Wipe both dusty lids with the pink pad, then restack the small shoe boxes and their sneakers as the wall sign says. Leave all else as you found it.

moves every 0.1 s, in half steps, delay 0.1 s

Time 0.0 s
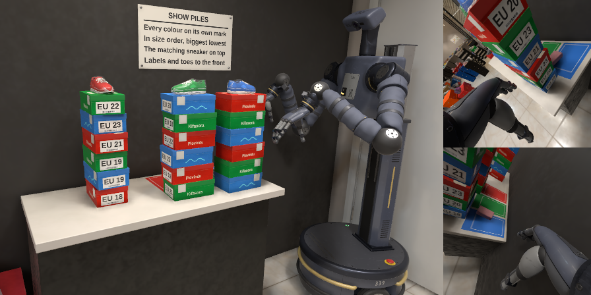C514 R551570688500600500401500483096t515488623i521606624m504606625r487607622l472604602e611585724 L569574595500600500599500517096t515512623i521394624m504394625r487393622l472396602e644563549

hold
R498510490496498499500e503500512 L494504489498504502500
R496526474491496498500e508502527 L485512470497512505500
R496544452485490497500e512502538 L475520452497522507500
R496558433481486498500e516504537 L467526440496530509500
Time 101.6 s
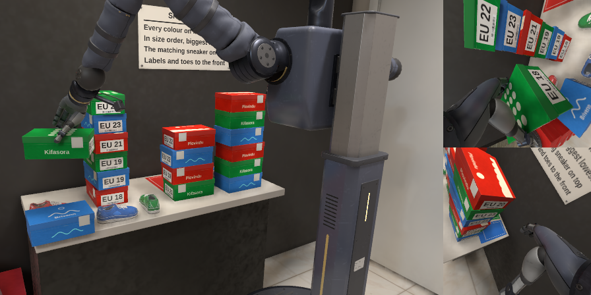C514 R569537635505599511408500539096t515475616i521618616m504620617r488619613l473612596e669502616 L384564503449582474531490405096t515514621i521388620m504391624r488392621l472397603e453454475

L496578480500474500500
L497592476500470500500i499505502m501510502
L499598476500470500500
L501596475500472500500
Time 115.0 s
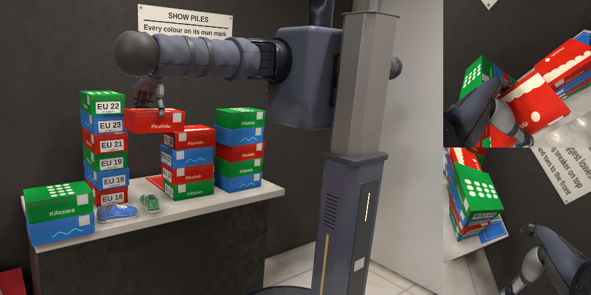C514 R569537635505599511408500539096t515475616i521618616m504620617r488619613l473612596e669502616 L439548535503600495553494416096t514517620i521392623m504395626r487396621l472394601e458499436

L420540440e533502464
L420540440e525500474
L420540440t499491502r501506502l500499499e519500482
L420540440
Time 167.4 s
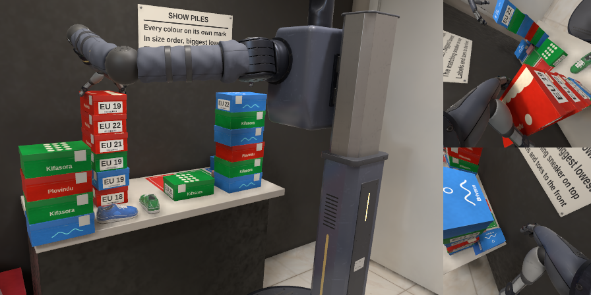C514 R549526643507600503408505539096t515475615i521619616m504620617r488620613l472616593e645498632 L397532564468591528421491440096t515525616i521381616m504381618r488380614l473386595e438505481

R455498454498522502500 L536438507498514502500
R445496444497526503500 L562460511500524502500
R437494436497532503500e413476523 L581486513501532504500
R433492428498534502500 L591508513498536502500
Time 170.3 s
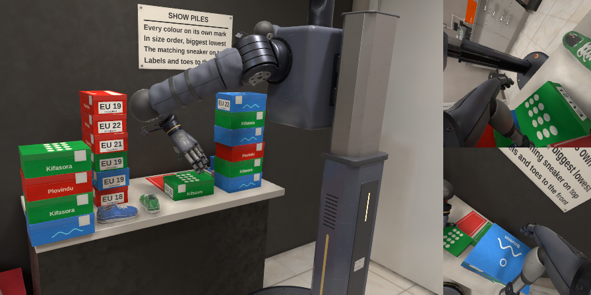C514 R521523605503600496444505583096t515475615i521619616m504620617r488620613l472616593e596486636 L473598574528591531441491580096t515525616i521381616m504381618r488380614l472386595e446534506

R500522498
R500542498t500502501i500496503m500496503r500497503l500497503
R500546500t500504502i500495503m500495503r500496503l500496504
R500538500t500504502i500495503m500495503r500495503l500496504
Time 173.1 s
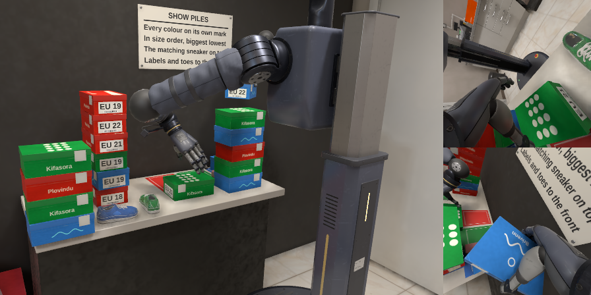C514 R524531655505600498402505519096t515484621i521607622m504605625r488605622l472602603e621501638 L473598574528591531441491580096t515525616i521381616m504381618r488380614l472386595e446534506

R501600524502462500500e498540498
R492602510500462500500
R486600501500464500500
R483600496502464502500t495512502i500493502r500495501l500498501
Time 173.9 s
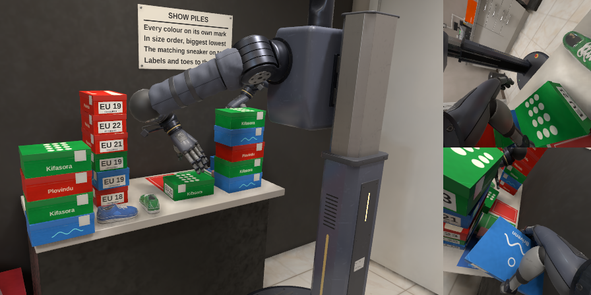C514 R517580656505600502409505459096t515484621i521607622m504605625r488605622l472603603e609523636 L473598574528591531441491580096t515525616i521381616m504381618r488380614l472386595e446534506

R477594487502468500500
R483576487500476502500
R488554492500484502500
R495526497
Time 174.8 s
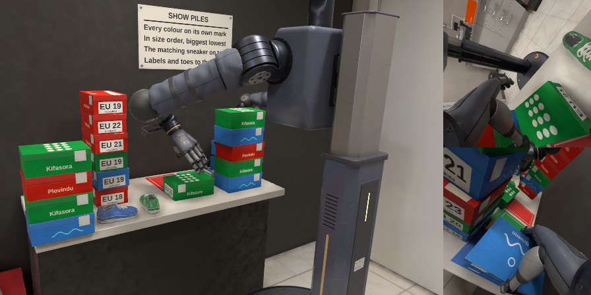C514 R514596654504600503417505445096t515484621i521607622m504605625r488605622l472603603e598531631 L473598574528591531441491580096t515525616i521381616m504381618r488380614l472386595e446534506

R500506500500498500500
R500516500t497508502i500495502m500493501
R500516500500498500500t499503501i500498501m500498501r500499500l500499500
R500510500t500499500i500501500m500501500r500501500l500501500
R500504500t499499499i500502499m500502499r500503499l500502499
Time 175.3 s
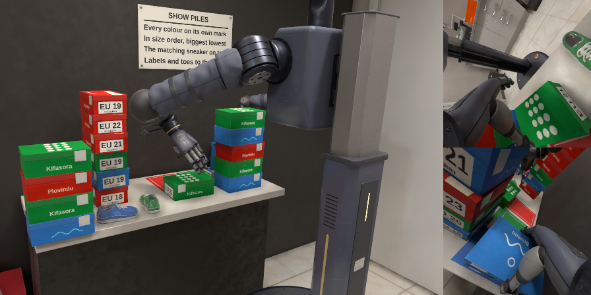C514 R514599654504600503417505444096t516482620i521609622m504606626r488605622l472602603e596533631 L473598574528591531441491580096t515525616i521381616m504381618r488380614l472386595e446534506

R500502500t499498498i500502498m500503498r500504499l500503498
Rt498497498i500503497m500504497r500504498l500503498
Rt500493496i500509494m500511493r500508495l500511492
Rt503493496i500507496r500507495
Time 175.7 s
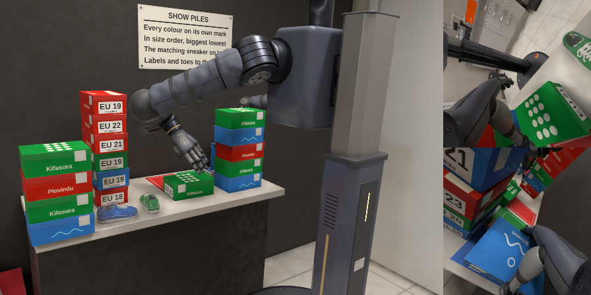C514 R514599654504600503417505444096t515478618i521612619m504610623r488610620l473605602e596533630 L473598574528591531441491580096t515525616i521381616m504381618r488380614l472386595e446534506

Rt499498498m500507496r500509495l500507494
R500496500t499500499r500506497l499504497 L498502502
R500474498 L497514517500504500500
R500448498502498500500r500501499e515474513 L495526532500508500500
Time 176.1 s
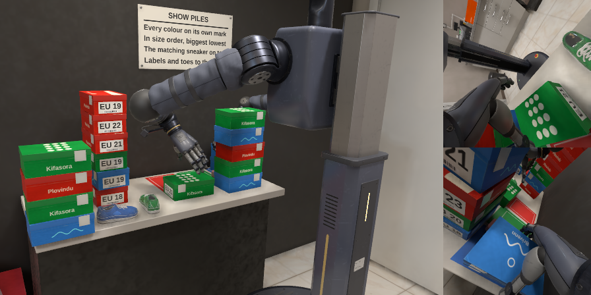C514 R514598654504600503417505444096t515475615i521618616m504619618r488619614l473614595e597532631 L473599574528591531442491581096t515525616i521381616m504381618r488380614l472386595e447535508

R497420495503490503500e516460519 L494532538500508500500
R494400489503484505500 L493528534500506502500
R490392482506476507500 L496516517
R489392478506470511500 L499504504
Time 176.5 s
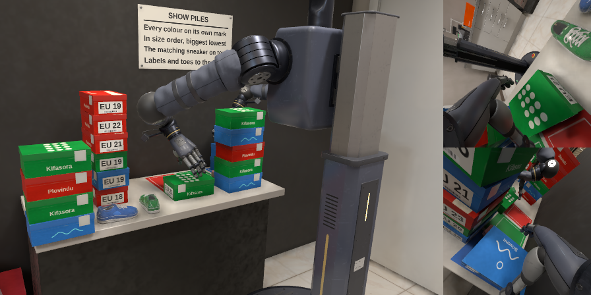C514 R513579653501600506423504437096t515474615i521618616m504619618r488620614l472615594e600523635 L471605582530591529446491584096t515525616i521381616m504381618r488380614l472386595e450537516

R488394472506468511500
R491398469504466511500e496458509
R496406464504464511500i500501500e500458508
R503414458504464511500
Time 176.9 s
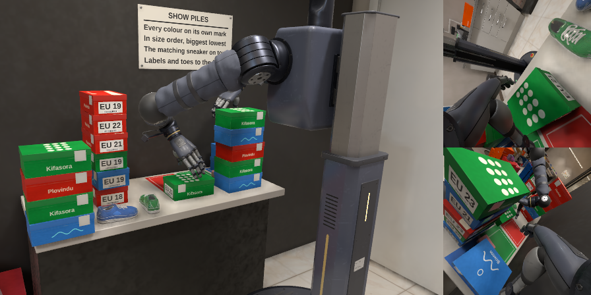C514 R510556646489599510441502419096t515474615i521618616m504619618r488620614l472615594e600514637 L471605582530591529446491584096t515525616i521381616m504381618r488380614l472386595e450537516

R511420448504464511500
R520430442504464509500
R527444435504464507500
R532458428506464507500 L500500500
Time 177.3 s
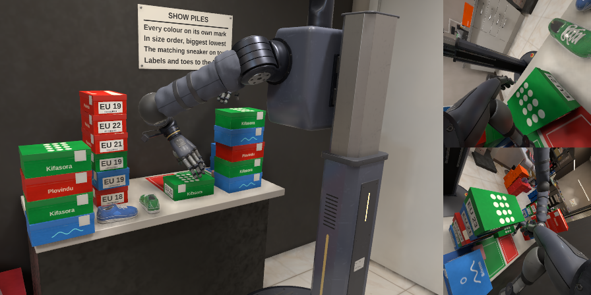C514 R513539634479597509466501406096t515474615i521619616m504619618r488620614l472615594e602510638 L471605582529591529446491584096t515525616i521381616m504381618r488380614l472386595e450537516

R535472425506464507500e519496502
R537484427503464505500e521498502
R539492426502464508500e516506501
R538498428504462507500e518510500
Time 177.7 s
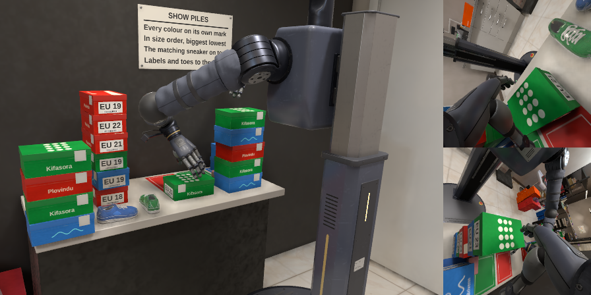C514 R521534618471596506493505400096t515474615i521619616m504619618r488620614l472615594e607510638 L471605582529591529446491584096t515525616i521381616m504381618r488380614l472386595e450537516

R538500428504464507500e512508499
R534504431502466508500e512508499
R529504445499472506500e506510499
R521504463499480504500
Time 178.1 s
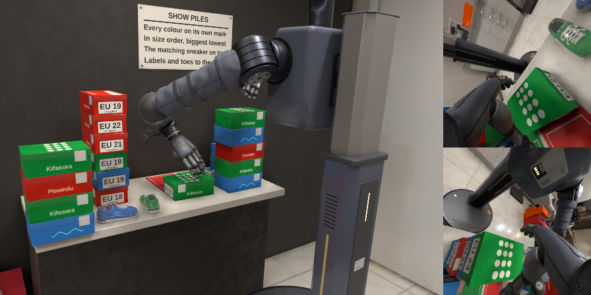C514 R528534602464593500520508402096t515474615i521619616m504619618r488620614l472615594e609512638 L471605582530591529446491584096t515525616i521381616m504381618r488380614l472386595e450537516

R510502481500488502500
hold
hold
hold
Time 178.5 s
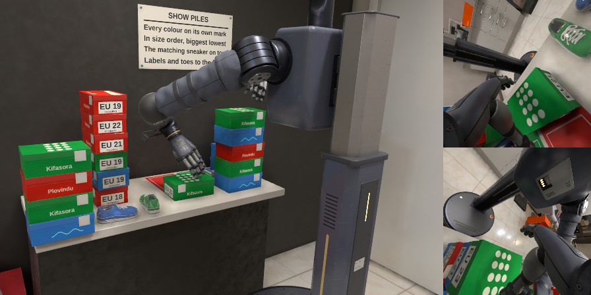C514 R530534598463593498527508404096t515474615i521619616m504619618r488620614l472615594e609513638 L471605582529591529446491584096t515525616i521381616m504381618r488380614l472386595e450537516

L500522500
L498544500t500498501i500504503m500504503r499506503l499508506
L500546500t500493503i500505503m500505503r499506504l500512508
L500538500i500505503m500505503r500506504l500510507
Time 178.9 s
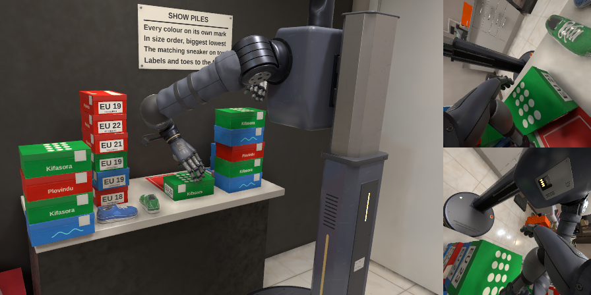C514 R530534598463593497527508404096t515474615i521619616m504619618r488620614l472615594e609513638 L471611582530591529446491584096t515525616i521383618m504383619r488383615l472392599e453540518

R500500498 L500528500i500505503m500505503r500505503l500505503
L500516498i500499500m500505503r500506503l499505502
L500508500m500505503r500506503l500504502
Lt501503498i500499499m500505502r500505502l500502501
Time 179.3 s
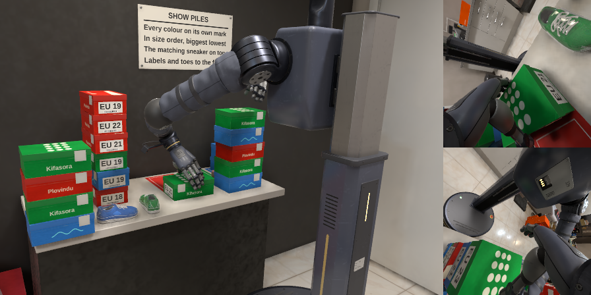C514 R530534598463593498527508404096t515474615i521619616m504619618r488620614l472615594e609513638 L471616582530591529446491584096t514519619i521384619m504390624r487391620l472403606e454542519

Lm500505502r500504501l500498499
Lt501498501i500503502m499500500r500499500l500493496
Lt500488505i500506503r500500501
Lt499481506i500509503m500501499r500502501
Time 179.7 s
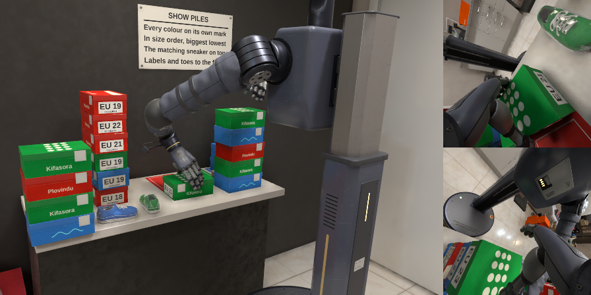C514 R530534598463593497527508404096t515474615i521619616m504619618r488620614l472615594e609513638 L471617582529591529446491584096t515520619i521385620m504391624r487392621l473400605e454542519

Lt500482504i500510503m501505500
L502494498t500486503i500510504m501507501r500506501
L501484496500498498500t500490502m500508502
L502478498500490498500i500510504
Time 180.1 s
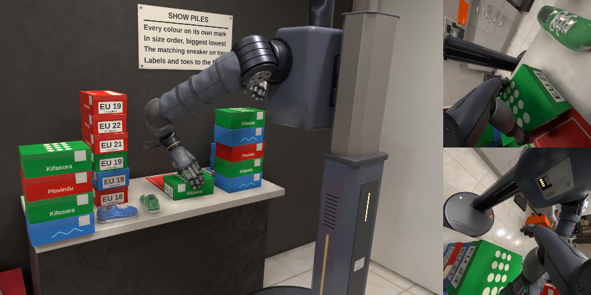C514 R530534598463593497527508404096t515474615i521619616m504619618r488620614l472615594e609513638 L471616582529591530446490583096t516513621i521386619m504391623r487391621l473399604e453541518

L501476496500480498500e485488477
L505480493500472500500t496490502r501504501
L502488491500466500500
L505494493500464498500
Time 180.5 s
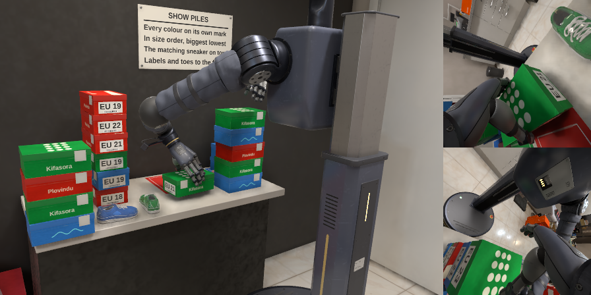C514 R530534598463593497527508404096t515474615i521619616m504619618r488620614l472615594e609513638 L471612581524591534432490573096t516514621i521387620m504391624r488392621l473399604e450540510

L503494493500464500500
L505496493500464500500t496489502m501507501
L505498493500464500500
L505498493500464500500
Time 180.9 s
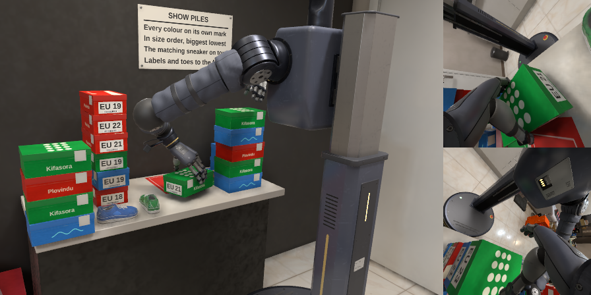C514 R530534598463593497527508404096t515474615i521619616m504619618r488620614l472615594e609513638 L472611580512591539413491548096t515515621i521388620m505391624r488392621l473398604e449541501

L503498493500464500500t496490501i499509503
L505498493502466500500
L507498494502466500500e494492464
L507496494500464500500r500506502
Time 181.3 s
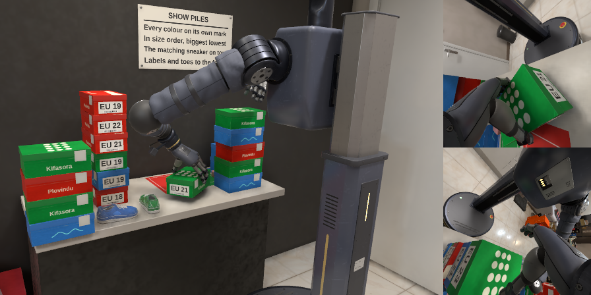C514 R530534598463593497527508404096t515474615i521619616m504619618r488620614l472615594e609513638 L472611578501591542403490522096t514513621i521388620m505391624r488392621l473398604e448540493

L507496494500464500500
L507496492500464500500
L508494490500464500500
L510494488502464500500
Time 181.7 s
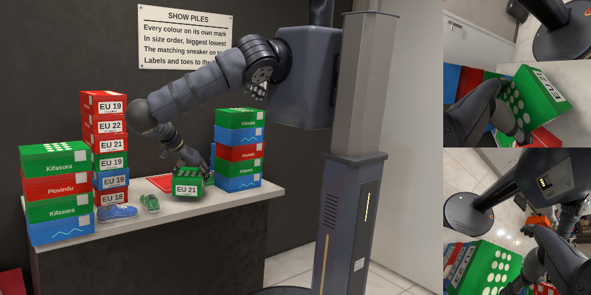C514 R530534598463593497527508404096t515474615i521619616m504619618r488620614l472615594e609513638 L473610577490591540400490497096t514513621i521388620m505391624r488392621l473398604e447538485

L509494484502464498500
L508494482500466500500
L508496482500466500500t497492501m501508501r500507502
L508496482500464500500
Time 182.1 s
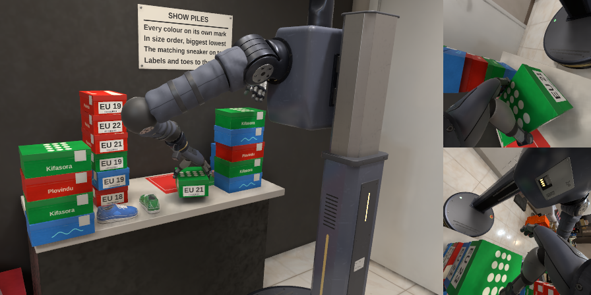C514 R530534598463593497527508404096t515474615i521619616m504619618r488620614l472615594e609513638 L475609574480591537405491471096t514513621i521388620m505391624r488392621l473398603e447536478

L508498480500464500500
L508502478500464500500
L506506480500468500500
L505512485500476500500
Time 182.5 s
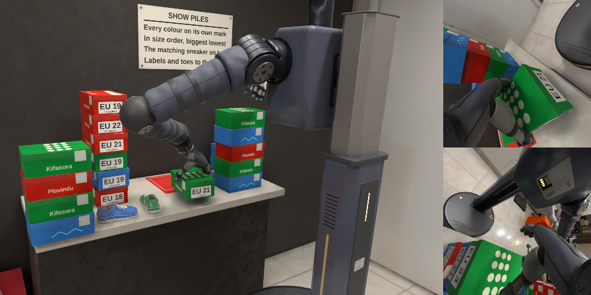C514 R530534598463593497527508404096t515474615i521619616m504619618r488620614l472615594e609513638 L476610568470591529418491444096t515514621i521388620m505391624r488392621l473398603e449537471

L504516491500484500500
L501510496502492500500
L500502498
hold
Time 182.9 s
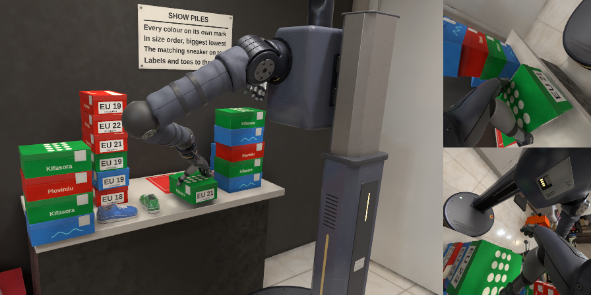C514 R530534598463593497527508404096t515474615i521619616m504619618r488620614l472615594e609513638 L476612567468591527423491437096t515514621i521388620m505391624r488392621l473397603e450538470

hold
L500508498
L499516494498502500500t497495501i500506502m500506501r500506502
L499516494t499498501i500502501m500502501r500502501l500499500
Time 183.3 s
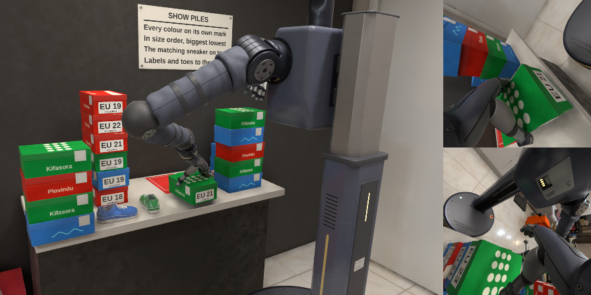C514 R530534598463593497527508404096t515474615i521619616m504619618r488620614l472615594e609513638 L476614567468591527422491438096t515514621i521389620m505391624r488392621l473397603e450539470

L500508500t500501500i500499500m500499500r500499499
L500504500t500501499i500497499m500498499r500498498l500499499
L500502500t499502499i500497498m500497498r500497498l500497499
Lt502503498i500497497m500496497r500496498l500496498
